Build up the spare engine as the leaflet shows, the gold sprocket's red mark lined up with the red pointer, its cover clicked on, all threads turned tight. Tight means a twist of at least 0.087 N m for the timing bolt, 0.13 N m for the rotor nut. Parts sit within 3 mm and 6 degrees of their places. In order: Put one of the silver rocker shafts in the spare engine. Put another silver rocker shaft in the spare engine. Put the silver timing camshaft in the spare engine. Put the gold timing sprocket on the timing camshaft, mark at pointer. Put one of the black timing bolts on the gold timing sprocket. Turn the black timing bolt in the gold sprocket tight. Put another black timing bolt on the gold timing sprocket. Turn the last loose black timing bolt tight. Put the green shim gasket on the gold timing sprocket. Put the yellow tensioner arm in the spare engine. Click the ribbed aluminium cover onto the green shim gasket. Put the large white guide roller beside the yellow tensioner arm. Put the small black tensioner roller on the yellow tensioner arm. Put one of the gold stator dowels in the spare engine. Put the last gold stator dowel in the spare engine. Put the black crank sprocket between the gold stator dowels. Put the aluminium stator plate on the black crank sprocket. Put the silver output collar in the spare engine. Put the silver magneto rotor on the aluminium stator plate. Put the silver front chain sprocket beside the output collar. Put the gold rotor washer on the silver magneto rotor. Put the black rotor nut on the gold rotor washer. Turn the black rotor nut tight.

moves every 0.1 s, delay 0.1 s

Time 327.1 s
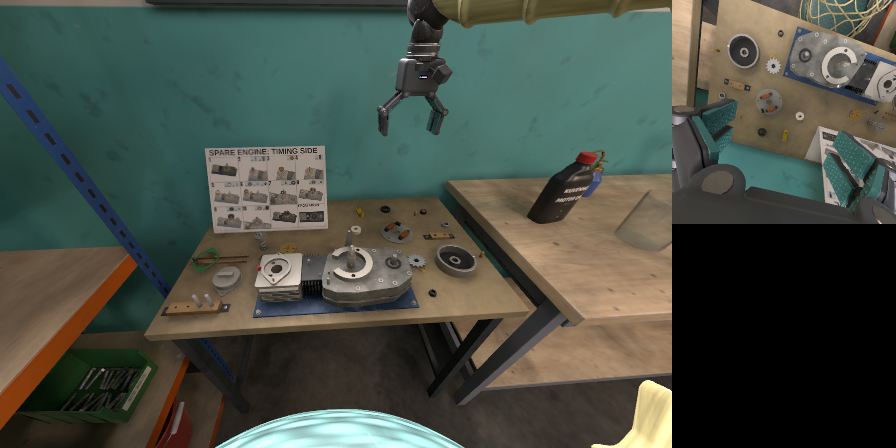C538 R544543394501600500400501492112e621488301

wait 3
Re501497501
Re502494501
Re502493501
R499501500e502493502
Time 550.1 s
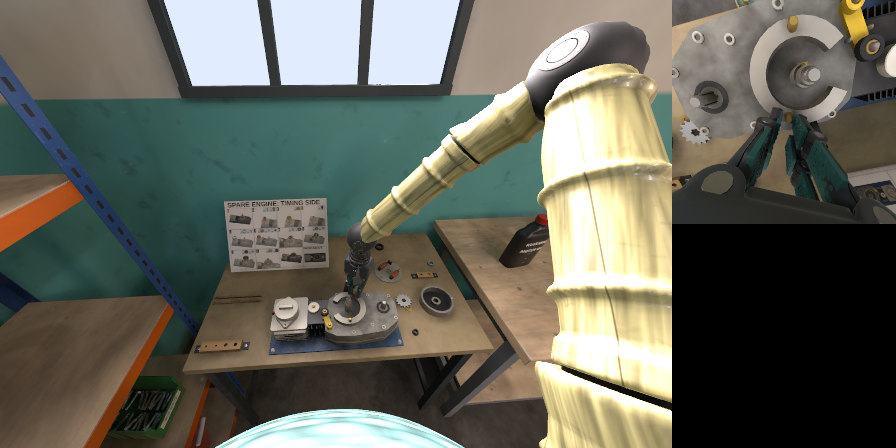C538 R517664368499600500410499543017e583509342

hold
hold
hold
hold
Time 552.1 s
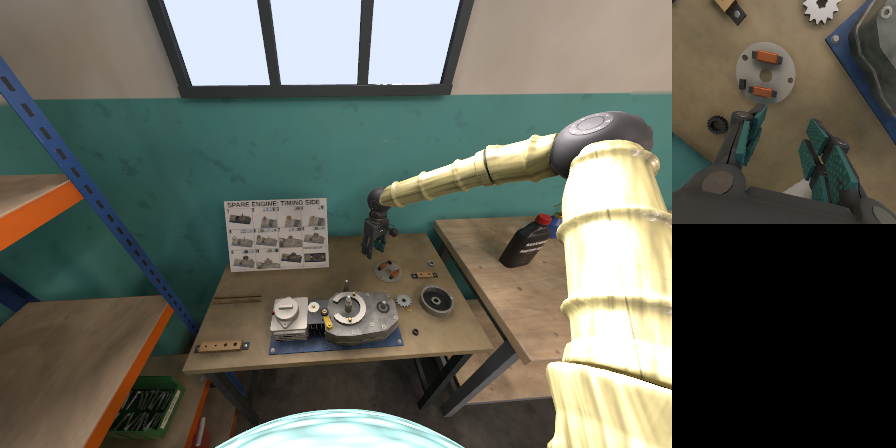C538 R539662416500600499426500432054e611539347

R518517542501471500500e500532511
R518517542501471500500
R518517542502470500500
R517516540502471500500
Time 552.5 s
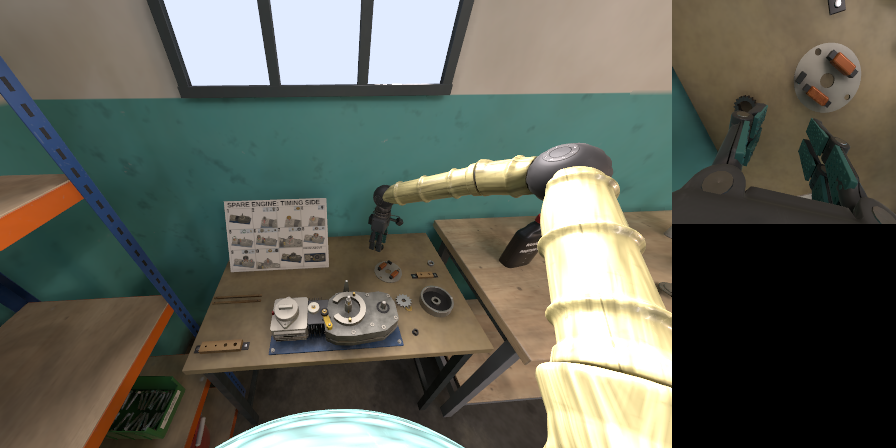C538 R547670435500600499463499407054e610553352

R514514533501476500500
R510510525501482500500e494521507
R505505513502490500500e499512503
R501501504
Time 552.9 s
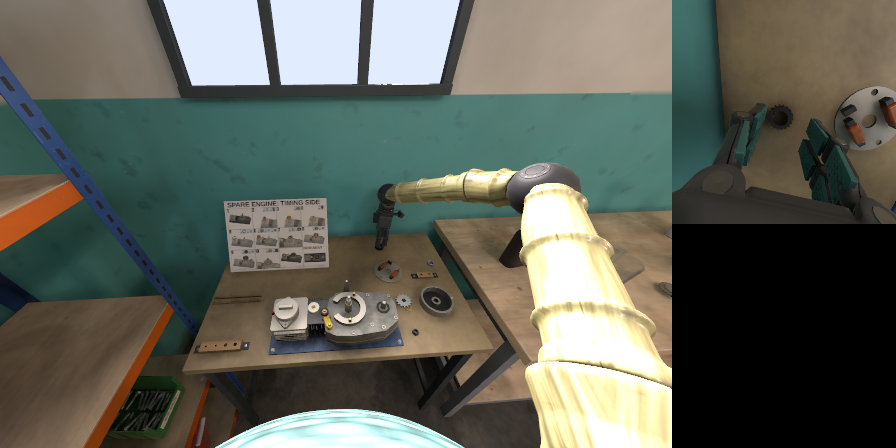C538 R552675445500600499490499401054e608562354

hold
hold
R498511501
R498523501500501499500
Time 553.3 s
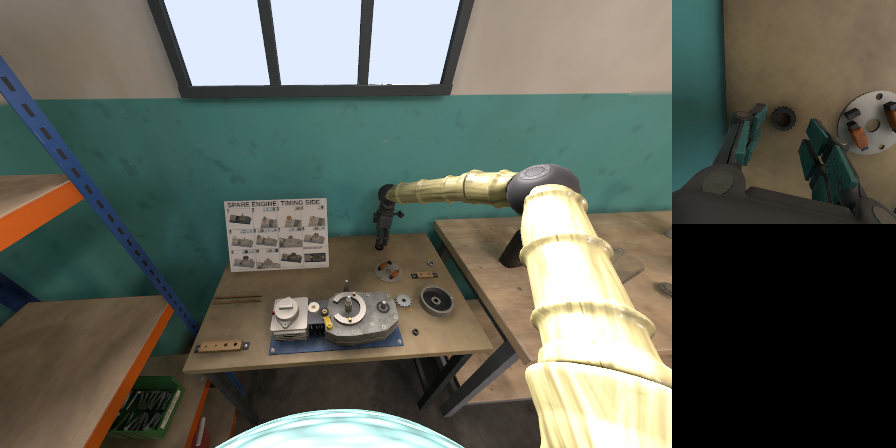C538 R552676446500600500490500400054e608562355

R498525500
R498518500
R499510499
hold
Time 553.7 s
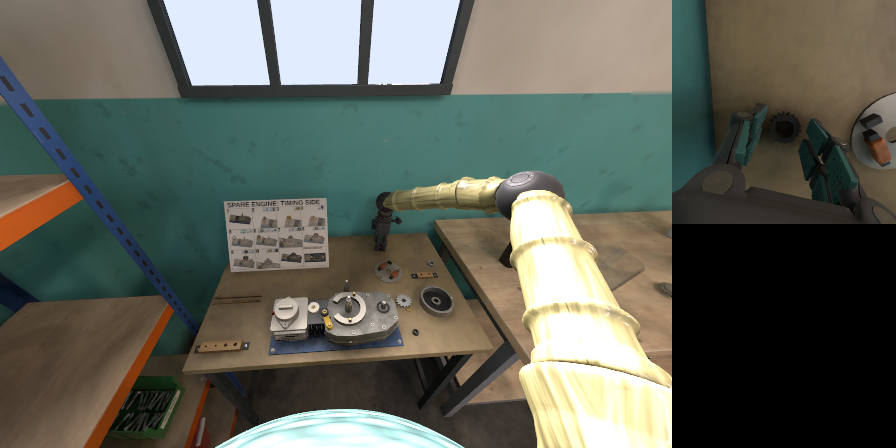C538 R551685446501600500489500401054e605567356

hold
R500499500500500500460
R500499500500500500460
R499499500500500500460
